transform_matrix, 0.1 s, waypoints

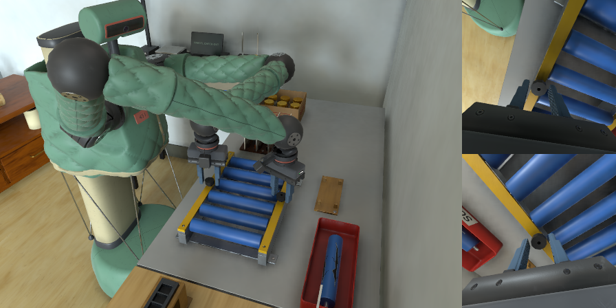R 742 -274 81, 0 0 -100, -91 42 0, 39. L 517 -270 78, -1 0 -100, 99 14 -1, 39. Base. Camera 880 -1078 760, -28 78 -55, 95 32 -3
right matrix: -0.416 -0.909 0.000 0.742 -0.909 0.416 0.002 -0.274 -0.002 0.001 -1.000 0.081; gripper: 0.039
left matrix: -0.137 0.991 -0.007 0.517 0.991 0.137 0.003 -0.270 0.004 -0.007 -1.000 0.078; gripper: 0.039
base: 0.000 0.000 0.000

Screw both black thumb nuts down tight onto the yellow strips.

right matrix: 0.061 -0.998 -0.002 0.742 -0.998 -0.061 0.004 -0.275 -0.004 0.002 -1.000 0.079
left matrix: -0.586 0.810 -0.008 0.517 0.810 0.586 0.001 -0.270 0.005 -0.006 -1.000 0.078
